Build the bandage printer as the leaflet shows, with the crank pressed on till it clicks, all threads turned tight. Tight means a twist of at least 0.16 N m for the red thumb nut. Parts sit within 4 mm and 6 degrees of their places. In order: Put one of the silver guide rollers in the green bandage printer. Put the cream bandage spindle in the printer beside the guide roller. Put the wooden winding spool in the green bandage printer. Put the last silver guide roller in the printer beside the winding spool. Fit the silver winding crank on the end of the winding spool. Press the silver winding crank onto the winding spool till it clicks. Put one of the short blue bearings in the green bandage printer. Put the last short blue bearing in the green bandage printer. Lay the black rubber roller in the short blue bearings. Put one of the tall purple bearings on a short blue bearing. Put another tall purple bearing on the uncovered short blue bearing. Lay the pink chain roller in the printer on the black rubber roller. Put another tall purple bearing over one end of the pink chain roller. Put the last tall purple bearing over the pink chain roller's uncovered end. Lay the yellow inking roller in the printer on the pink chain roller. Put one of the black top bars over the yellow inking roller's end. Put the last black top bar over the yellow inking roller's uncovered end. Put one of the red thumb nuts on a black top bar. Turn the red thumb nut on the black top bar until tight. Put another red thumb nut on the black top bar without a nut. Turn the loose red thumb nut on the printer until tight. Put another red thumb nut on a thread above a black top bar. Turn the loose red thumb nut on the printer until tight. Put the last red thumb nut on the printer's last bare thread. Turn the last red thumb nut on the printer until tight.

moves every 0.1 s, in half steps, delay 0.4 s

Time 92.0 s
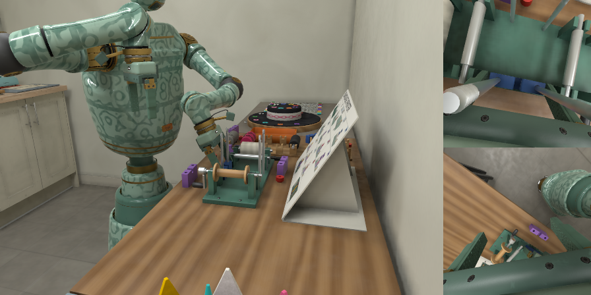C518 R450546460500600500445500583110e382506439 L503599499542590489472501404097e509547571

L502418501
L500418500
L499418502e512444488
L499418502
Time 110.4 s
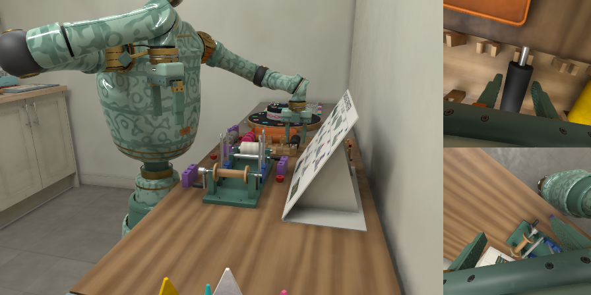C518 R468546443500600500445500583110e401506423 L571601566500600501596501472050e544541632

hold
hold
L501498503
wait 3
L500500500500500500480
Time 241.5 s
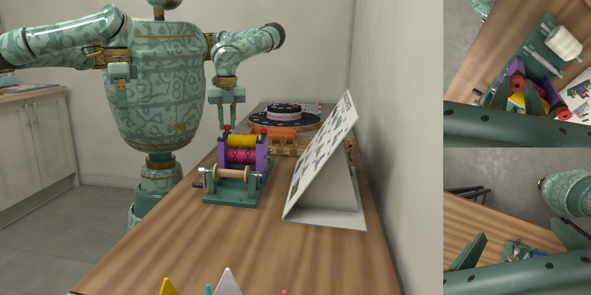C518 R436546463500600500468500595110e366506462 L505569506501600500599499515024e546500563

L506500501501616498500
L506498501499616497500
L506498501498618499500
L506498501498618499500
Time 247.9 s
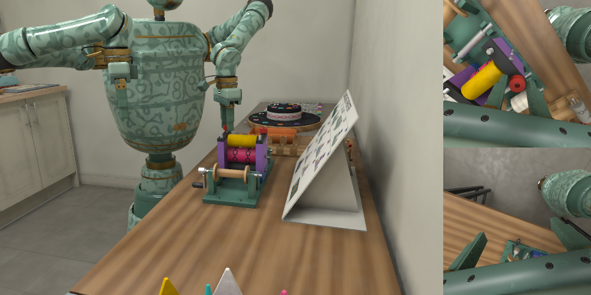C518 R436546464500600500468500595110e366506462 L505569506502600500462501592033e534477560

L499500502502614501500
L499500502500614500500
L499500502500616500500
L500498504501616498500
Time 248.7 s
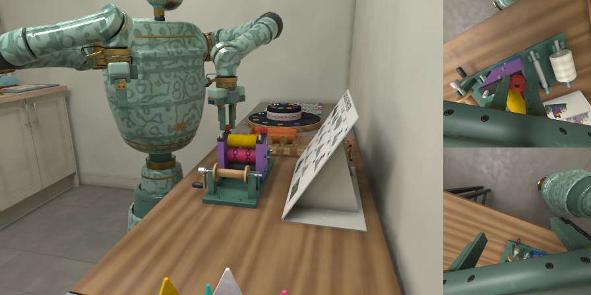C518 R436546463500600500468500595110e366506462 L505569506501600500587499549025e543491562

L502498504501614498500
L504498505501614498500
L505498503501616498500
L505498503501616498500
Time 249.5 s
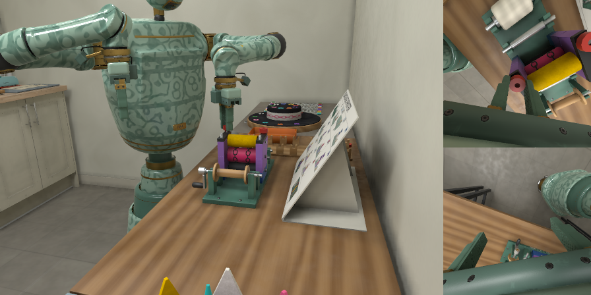C518 R436546463500600500468500595110e366506462 L504569506501600500537500407025e547508564

L504498500499616497500
L505498499499614497500
L505498499498614499500e492540502
L505498499498614499500
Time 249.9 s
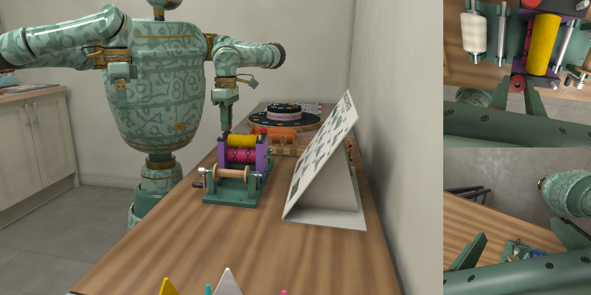C518 R436546464500600500468500595110e366506462 L504569506500600500464500407025e547516564

L505498499498614499500
L504498498498616499500e486538501
L503498499498616499500
L503498499498614499500e482540498
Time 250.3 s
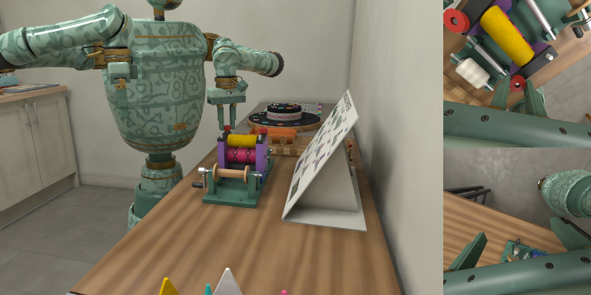C518 R436546464500600500468500595110e366506462 L505569507501600500403501476025e546524565

L503498499501614498500
L503498499501612498500
L503498499498600499500
L502498501498582499500e483528501
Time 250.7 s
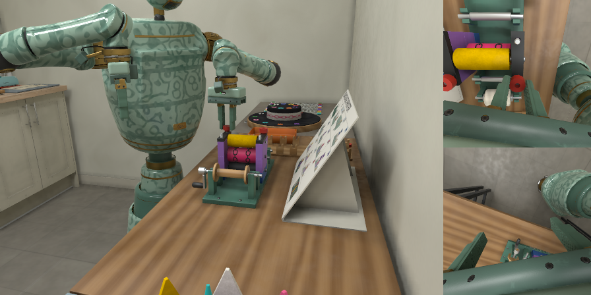C518 R436546464500600500468500595110e366506462 L505569507501600500418501557025e543532565

L502498501500548500500
L502498501500518500500
hold
hold
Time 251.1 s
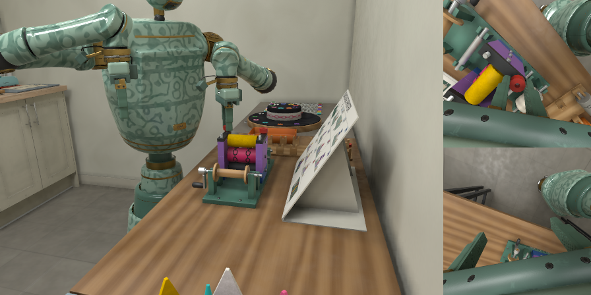C518 R436546464500600500468500595110e366506462 L505569506501600500474500597025e540539565

L502498501498468499510
L502498501498436499508
L499498502500410500500
L497498501499396502500e516472500
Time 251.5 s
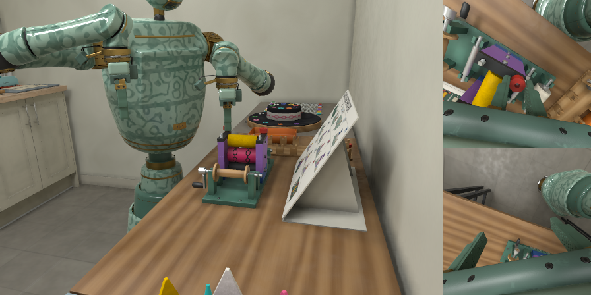C518 R436546464500600500468500595110e366506462 L505569506501600500496500600025e538541564

L497498501499392502500
L499500502499392502500
L500500500500390500500
L500498500500390500500e513468498
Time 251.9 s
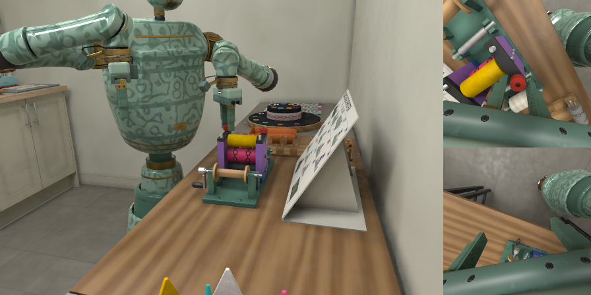C518 R437546464500600500468500595110e366506462 L505569506502600500457501590033e540537565

L499498502499390502500
L499500502499390502500
L500498500500390500500
L500498500500392500500
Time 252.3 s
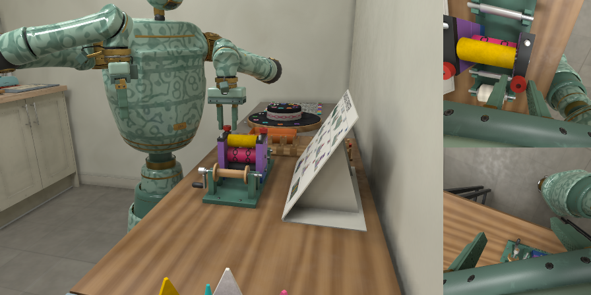C518 R436546464500600500468500595110e366506462 L505570506502600500405501531033e544530565

L499498502500392500500e506468501
L499498502499390502500
L499498502499390502500
L500500500500390500500
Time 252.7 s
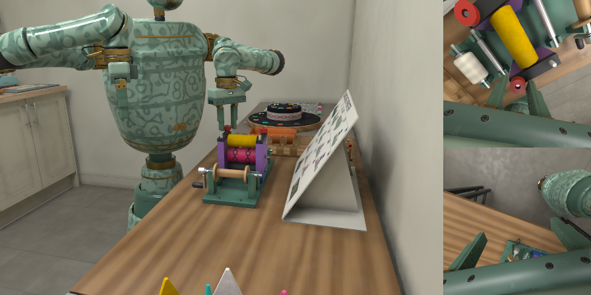C518 R436546464500600500468500595110e366506462 L505569506501600500418501443033e546522565

L500500500500390500500
L499498502500390500500
L499498502500392500500
L499498502499392502500e500470500
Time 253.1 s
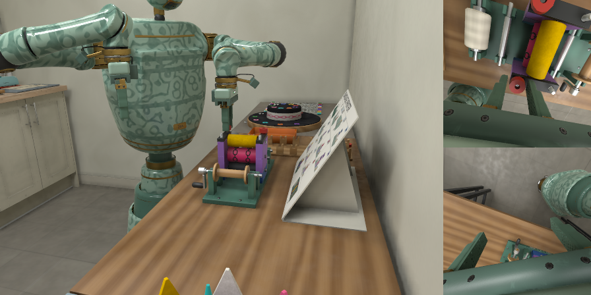C518 R436546464500600500468500595110e366506462 L505569506501600500485500401033e547515565

L500498500499390502500
L502500501500392500500
L499498502500406500500
L499498502500424500500
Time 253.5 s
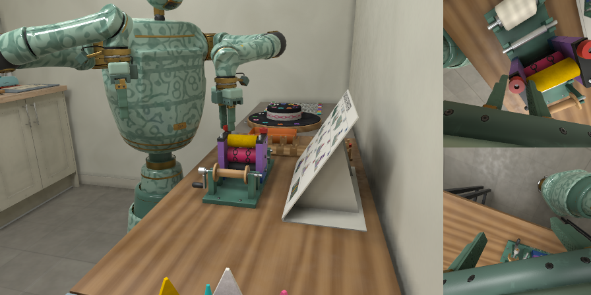C518 R436546464500600500468500595110e366506462 L505569506502600500561499421033e547506564

L499500502500456500500
L500500500499484502500
hold
hold
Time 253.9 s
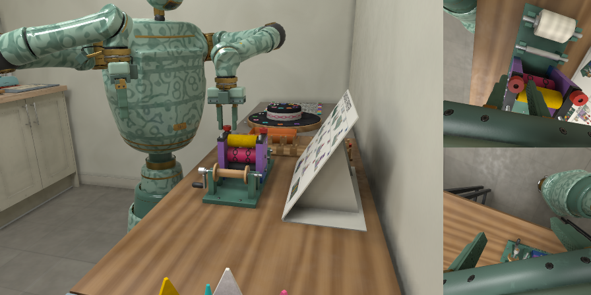C518 R436546464500600500468500595110e366506462 L505569506502600500599498483033e546500563

L499498502500506500487
L499498502501516498500
L502498501501546498500
L502498501500578500500
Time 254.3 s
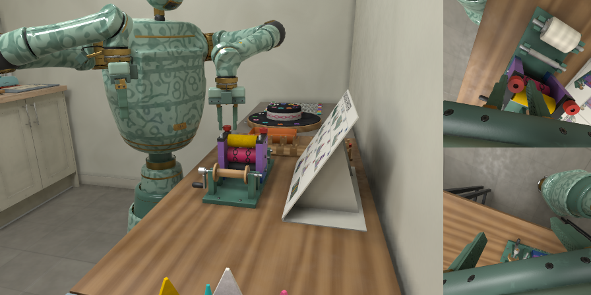C518 R436546464500600500468500595110e366506462 L505569506501600500600499497033e546498563

L502498501500600500500
L502498501499612497500
L502498501498616499500
L502498501500618500500
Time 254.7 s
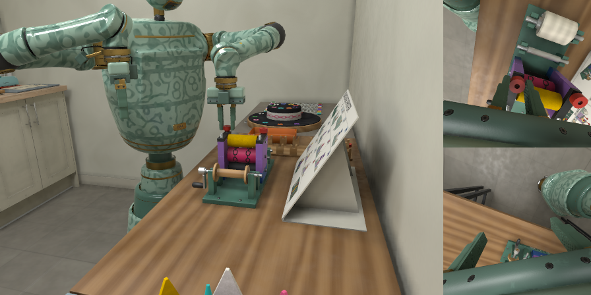C518 R436546464500600500468500595110e366506462 L505569506501600500598499481025e546499563

L502498501501618498500
L500498500499616497500e499544502
L500498500498616499500
L500498500500618500500
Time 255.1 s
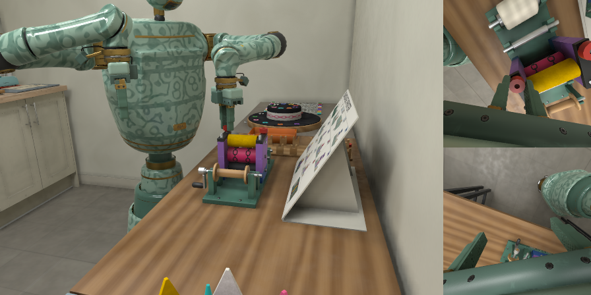C518 R436546463500600500468500595110e366506462 L505569506501600500545499411025e547507564

L500498500500618500500
L500500500500618500500
L499500502500616500500
L501500503500616500500e489542503
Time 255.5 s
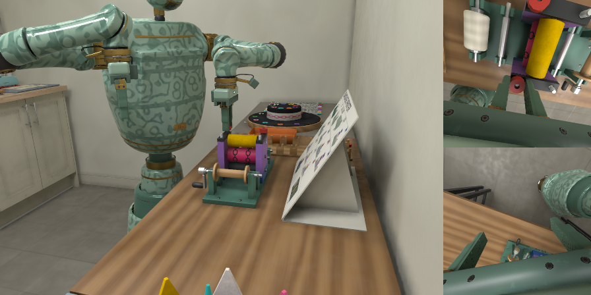C518 R436546464500600500468500595110e366506462 L505570506501600500461500408024e547516564

L501500503500618500500
L501500503500618500500
L502500501500618500500
L502500501500618500500e484540500
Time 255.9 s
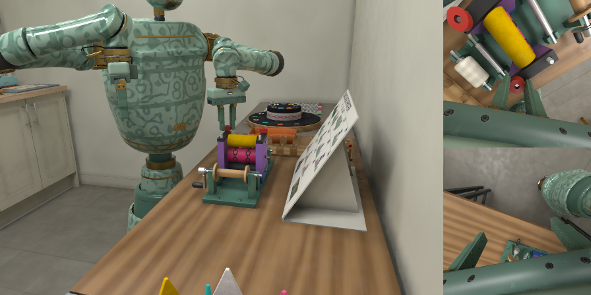C518 R436546463500600500468500595110e366506462 L505570506501600500405501470024e546523564

L503500502501616498500
L502500501501614498500
L502500501500602500500e479532499
L503500499498584499500
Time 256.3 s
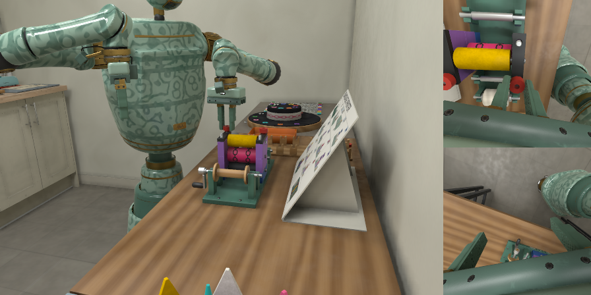C518 R436546464500600500468500595110e366506462 L504570506501600500416501554024e543531565

L503500499498548499500
L503500499498518499500
hold
hold
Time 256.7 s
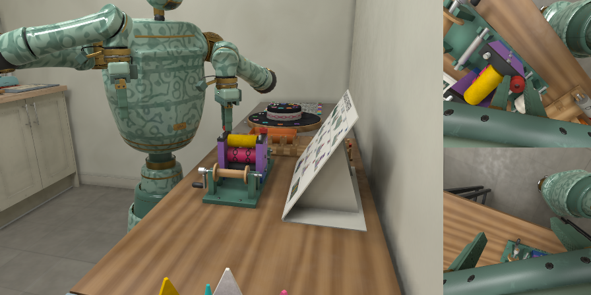C518 R436546464500600500468500595110e366506462 L504570506501600500480500598024e539539564

L503500499500468500510
L503500499500434500500
L500500500498408499500e516476500
L497498501498396499500
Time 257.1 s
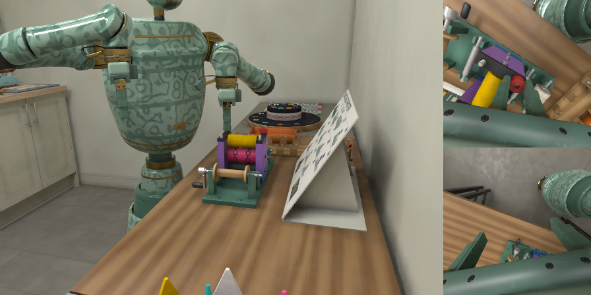C518 R436546464500600500468500595110e366506462 L504570506501600500495500600023e538541564

L499498502500392500500
L499498502499390502500e516466500
L499498502499390502500
L500498500499390502500
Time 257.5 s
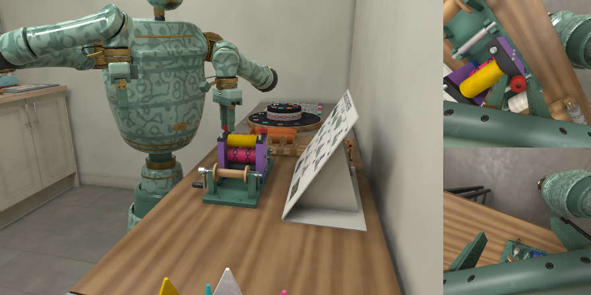C518 R436546464500600500468500595110e366506462 L505570506502600500446501584033e540537565

L500500500500390500500
L499500502500390500500e510470499
L499498502499390502500
L499498502499390502500
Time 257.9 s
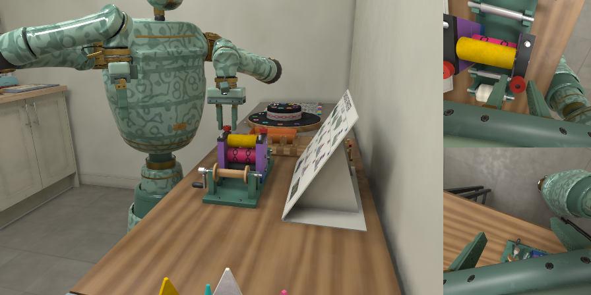C518 R436546464500600500468500595110e366506462 L505570506501600500404501529033e544530565

L500498500500390500500
L500498500500390500500
L499498502500390500500
L499500502500390500500e501470498
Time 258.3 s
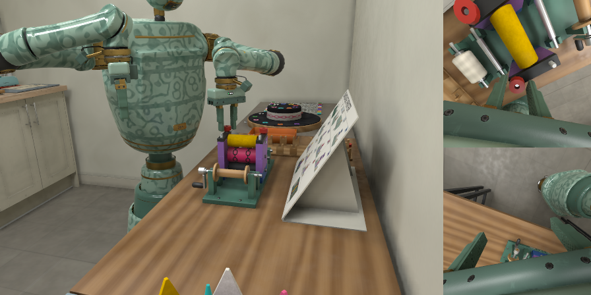C518 R436546464500600500468500595110e366506462 L505570506501600500419501441033e546523564

L499500502499390502500
L500498500499390502500
L500498500500388500500
L499498502500388500500
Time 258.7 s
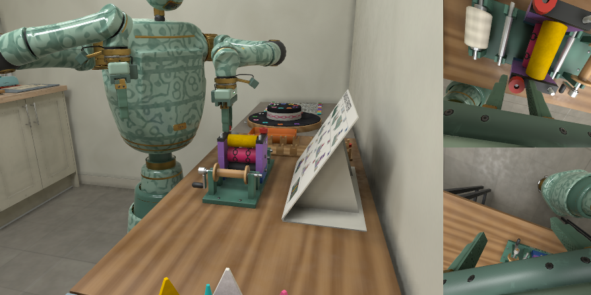C518 R436546464500600500468500595110e366506462 L505570506502600500478500402033e547514564

L499498502500390500500
L499498502499394502500
L500500500499404502500
L500500500500422500500
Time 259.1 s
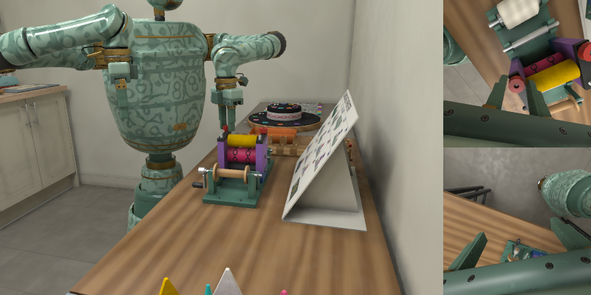C518 R436546464500600500468500595110e366506462 L505570506502600500565499424033e547507564

L500498500500456500500
L499498502
L499498502500498500500
hold
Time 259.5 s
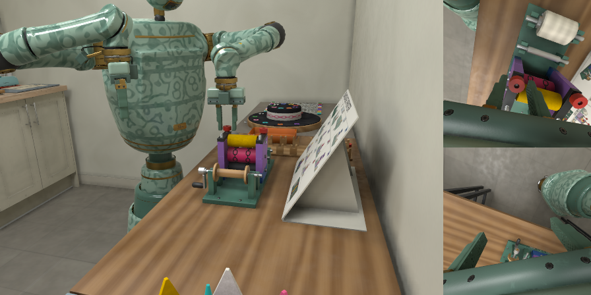C518 R436546464500600500468500595110e366506462 L505570506501600500599499488033e546499563

hold
L500500500500506500487
L500500500500516500500
L502500501500546500500
L500500500500578500500
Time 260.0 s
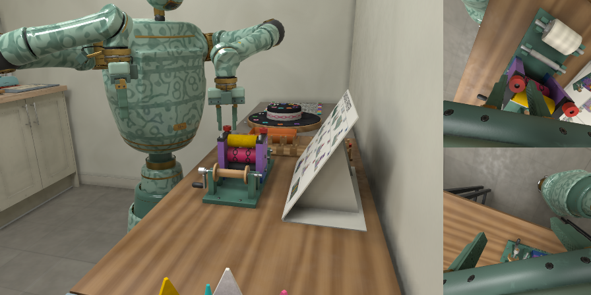C518 R436546464500600500468500595110e366506462 L505570506502600500600498501033e545497563

L502500501500602500496
L502500501500614500500
L502500501500618500500e505546503
L502500501501618498500
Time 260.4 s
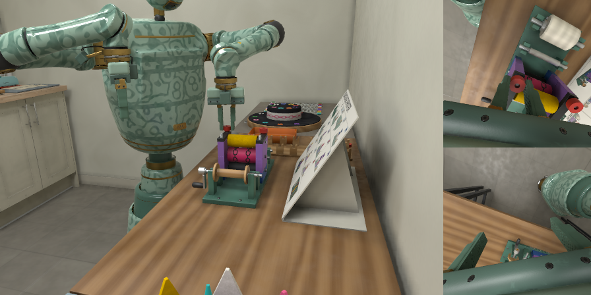C518 R436546464500600500468500595110e366506462 L505570506502600500599498485024e546498563

L502500501499618497500
L500500500500618500500
L501498498500618500500
L501498498500618500500
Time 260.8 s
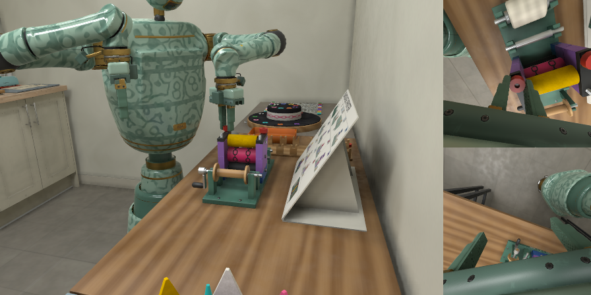C518 R436546464500600500468500595110e366506462 L505570506501600500558499418024e547507564

L501498498498618499500e496544502
L501498498498618499500
L501500498498618499500
L501498498498618499500
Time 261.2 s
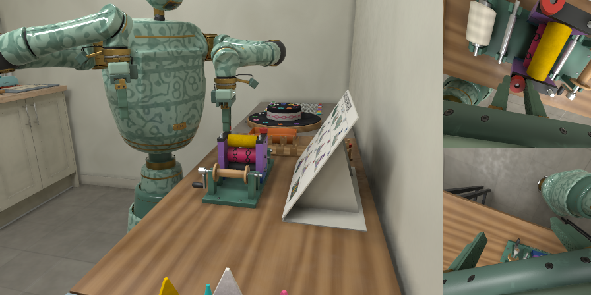C518 R436546464500600500468500595110e366506462 L505570506501600500474501403024e547515564

L501498498500618500500e487540502
L501498498500618500500
L500500500498618499500
L500500500498618499500
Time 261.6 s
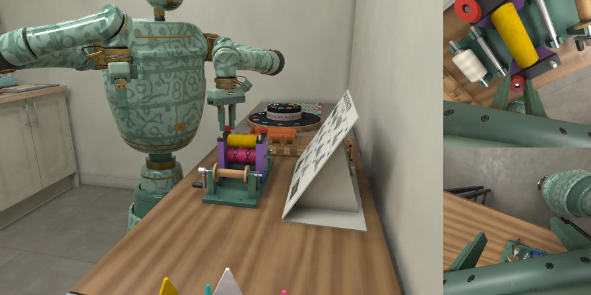C518 R436546464500600500468500595110e366506462 L505570506501600500409501458023e546523564

L500500500500618500500e479540499
L500500500500616500500
L500500500500604500500
L500500500500584500500
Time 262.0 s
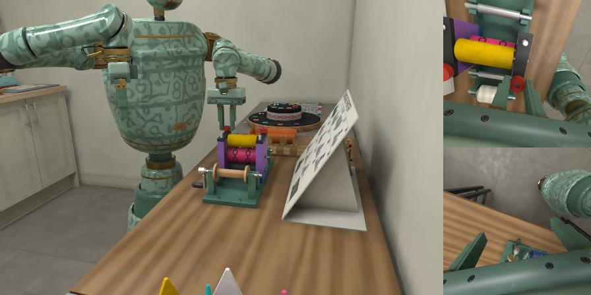C518 R436546464500600500468500595110e366506462 L505570506501600500410501543023e543531565

L500500500500550500500
hold
hold
hold
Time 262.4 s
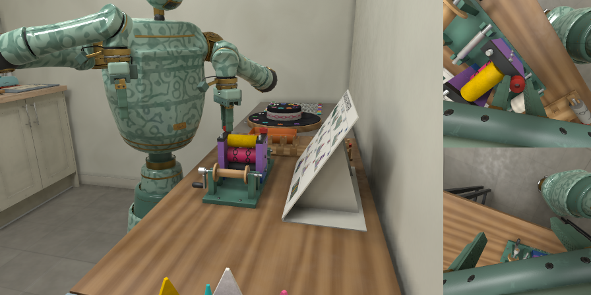C518 R436546464500600500468500595110e366506462 L505570506501600500463500593023e540538565

L500500500500468500510e503496499
L500500500500432500500
L500500500498406499500
L497498501498394499500e518470502
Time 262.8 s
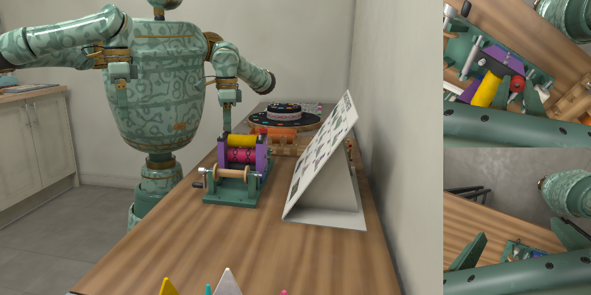C518 R436546464500600500468500595110e366506462 L505570506501600500493500600023e539540565

L499498502499388502500
L500498500499384502500
L500498500499384502500
L499498502499386502500e511466497
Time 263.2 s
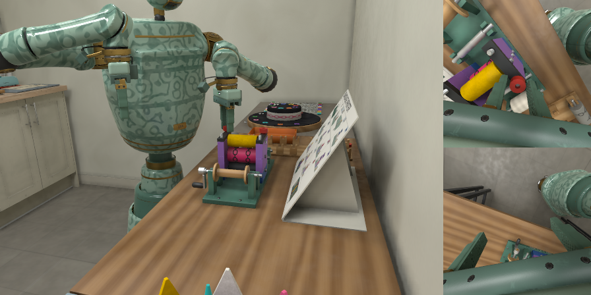C518 R436546464500600500468500595110e366506462 L505570506502600500452501588033e541537565

L499498502500386500500
L500498500500386500500
L500498500499386502500
L500500500499386502500e507468500
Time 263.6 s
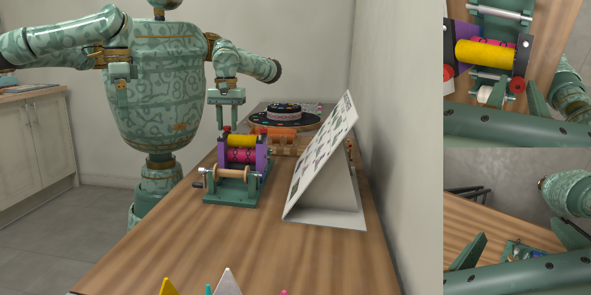C518 R436546464500600500468500595110e366506462 L505570506501600500402501522033e544529565

L501500503500386500500
L499500502500384500500
L500498500500384500500
L500498500499386502500e501468498
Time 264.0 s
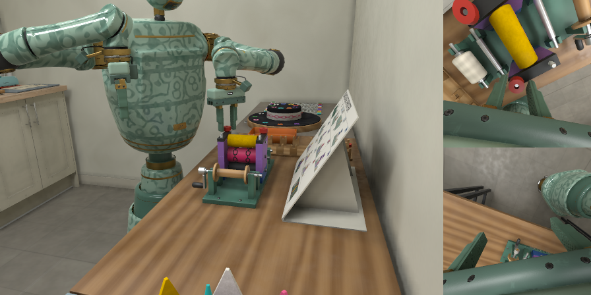C518 R436546464500600500468500595110e366506462 L505570506501600500419501441033e546521564

L499498502499386502500
L499500502500386500500
L499498502500386500500
L500498500499386502500
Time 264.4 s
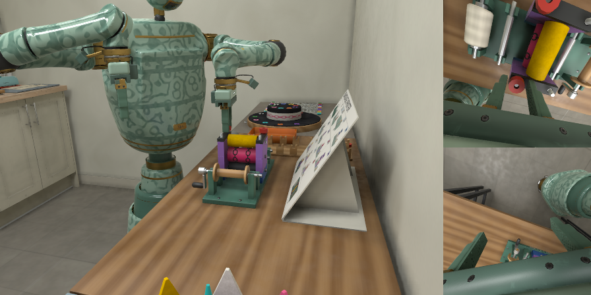C518 R436546464500600500468500595110e366506462 L505570506502600500491500400033e547513564

L500498500499384502500
L501500503500388500500
L499500502500400500500
L499498502499418502500
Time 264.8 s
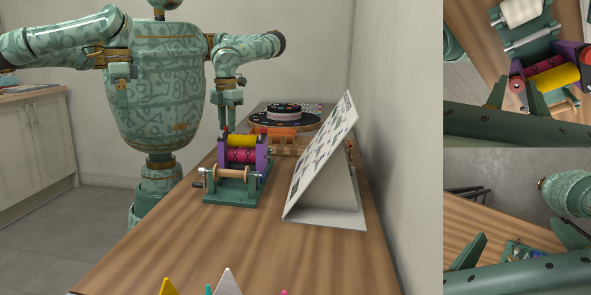C518 R436546464500600500468500595110e366506462 L505570506502600500569499428033e547505563

L500498500499452502500
L500500500500484500500
hold
L499498502
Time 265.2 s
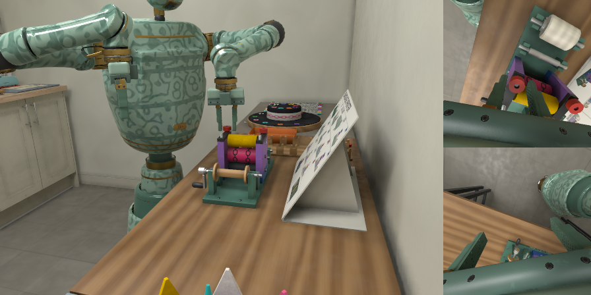C518 R436546464500600500468500595110e366506462 L505570506502600500600498500033e545497563

L499498502500502500482
L499498502500506500500
L500500500500514500500
L500500500500542500500
